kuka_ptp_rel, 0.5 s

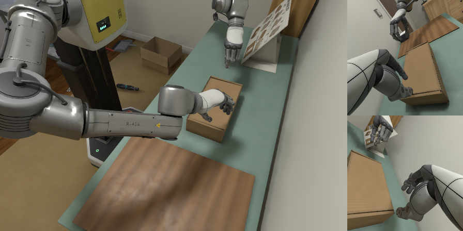R joints 70 67 -93 100 -42 5 120, 647 -138 974, 26 25 -93, 50 79 35, 44, tips 14 21 134, 25 81 135, 6 81 135, -12 82 132. L joints 53 67 -58 119 88 -41 -13, 594 164 972, 6 -16 -98, -35 92 -18, 11, tips 15 -32 135, 17 -70 135, 7 -48 80, -11 -44 72. Torso joints 753. Base. Camera 726 -633 1525, -29 58 -76, 90 44 0

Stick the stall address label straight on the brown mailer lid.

R: PTP_REL {A1 4.78, A2 8.06, A3 -10.49, A4 4.80, A5 3.46, A6 -10.05, A7 7.57}
L: PTP_REL {A1 0.03, A2 -0.02, A3 -0.01, A4 0.01, A5 -0.04, A6 -0.02, A7 0.05}
L: GRIP(11.5)
